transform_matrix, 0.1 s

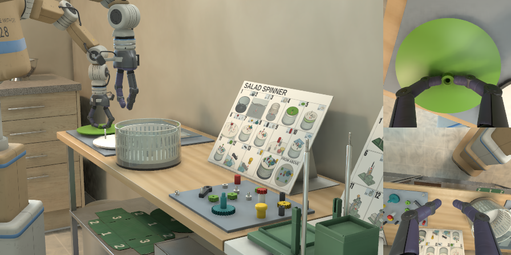R 469 -129 251, -1 0 -100, -60 80 1, 22, tips 0 -19 146, 0 19 146. L 222 589 25, 0 0 -100, 90 -43 0, 17, tips 0 18 130, 0 -15 130. Base. Camera 758 -1626 500, -7 98 -21, 100 7 -1
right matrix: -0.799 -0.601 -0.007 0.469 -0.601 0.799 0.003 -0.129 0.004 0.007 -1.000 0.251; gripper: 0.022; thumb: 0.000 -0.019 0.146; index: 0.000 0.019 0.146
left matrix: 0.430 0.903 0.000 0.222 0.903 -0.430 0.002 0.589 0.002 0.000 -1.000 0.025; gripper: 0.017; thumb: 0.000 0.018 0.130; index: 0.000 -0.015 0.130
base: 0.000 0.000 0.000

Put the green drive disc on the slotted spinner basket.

right matrix: -0.799 -0.601 -0.007 0.469 -0.601 0.799 0.004 -0.129 0.004 0.007 -1.000 0.251; thumb: 0.000 -0.020 0.146
left matrix: 0.430 0.903 0.000 0.222 0.903 -0.430 0.000 0.589 0.000 0.000 -1.000 0.042; gripper: 0.003; thumb: 0.000 0.010 0.125; index: 0.000 -0.002 0.122
